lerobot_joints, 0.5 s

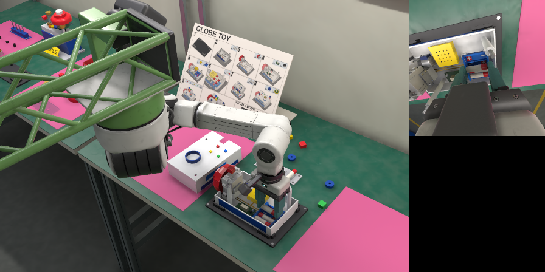R joints -58 66 103 119 -62 -91 -72, 660 -39 50, 0 1 -100, 16 -99 -1, 49. Torso joints 448. Base. Camera 25 -686 1068, 43 64 -64, 78 -62 -8
{"j1.pos": -58.5, "j2.pos": 65.7, "j3.pos": 103.1, "j4.pos": 118.6, "j5.pos": -62.3, "j6.pos": -91.2, "j7.pos": -72.1, "grip.pos": 52, "t1.pos": 448.3, "forward.pos": 0.0, "left.pos": 0.0, "turn_left.pos": 0.0}

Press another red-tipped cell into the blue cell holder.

{"j1.pos": -58.9, "j2.pos": 65.0, "j3.pos": 104.0, "j4.pos": 117.6, "j5.pos": -61.8, "j6.pos": -90.3, "j7.pos": -71.2, "grip.pos": 47, "t1.pos": 448.4, "forward.pos": 0.0, "left.pos": 0.0, "turn_left.pos": 0.0}
